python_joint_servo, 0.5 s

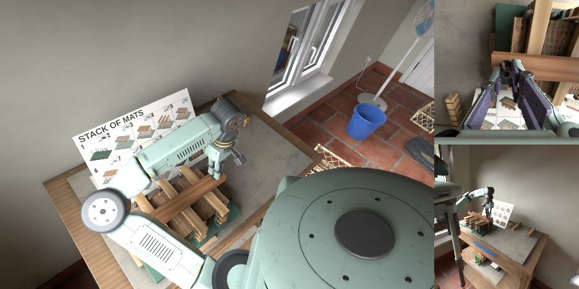R joints 0 108 60 118 58 106 78, 378 -319 189, 0 0 -100, 43 90 0, 15. Torso joints 619. Base. Camera 294 171 891, 13 -64 -76, -94 -31 11
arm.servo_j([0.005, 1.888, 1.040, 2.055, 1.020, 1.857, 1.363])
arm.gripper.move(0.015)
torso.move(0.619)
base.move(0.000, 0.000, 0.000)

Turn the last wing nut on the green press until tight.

arm.servo_j([0.017, 1.866, 1.030, 2.060, 1.035, 1.876, 2.518])
arm.gripper.move(0.000)
torso.move(0.620)
